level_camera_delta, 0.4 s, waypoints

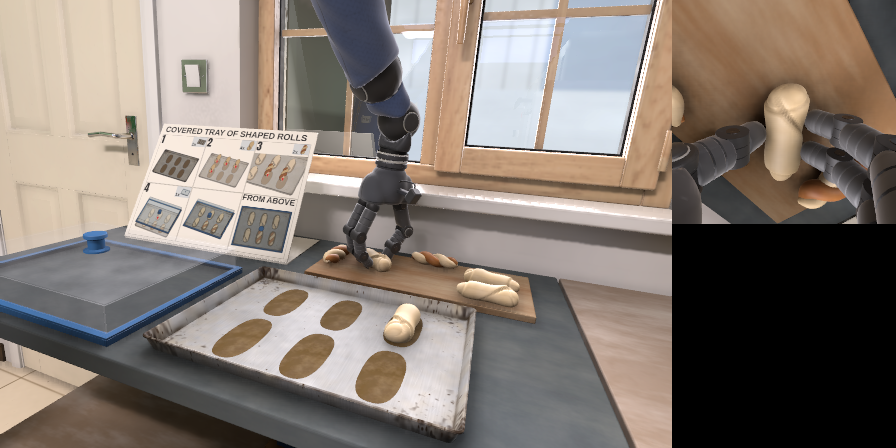R 94 244 753, -7 99 7, -88 -3 -47, 31, tips 0 -27 176, 15 27 178, -15 26 178. Base. Camera 281, 1 24 97, 100 -5 0

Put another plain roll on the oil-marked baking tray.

R500500500500500500482t500508497i500494499m500495498
